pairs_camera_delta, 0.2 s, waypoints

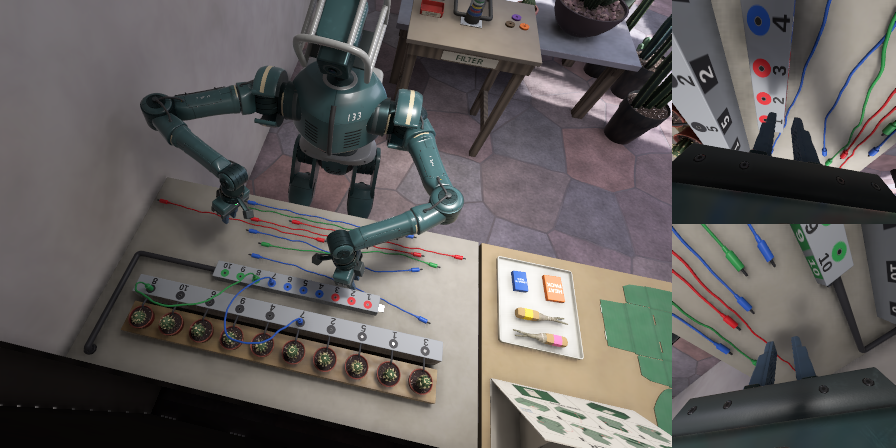R -343 -23 1126, -30 50 81, -55 60 -58, 22. L 55 177 1075, 21 60 77, 35 -79 51, 22. Base. Camera 1919, 6 -49 -87

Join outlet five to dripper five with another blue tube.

R: position x=+18 y=+26 z=+6 rotation rx=+5.4 ry=-7.3 rz=-0.1 | L: position x=+49 y=+23 z=+0 rotation rx=-2.0 ry=+4.5 rz=-1.6 | base forward=+0 left=+0 turn_left=+0.0
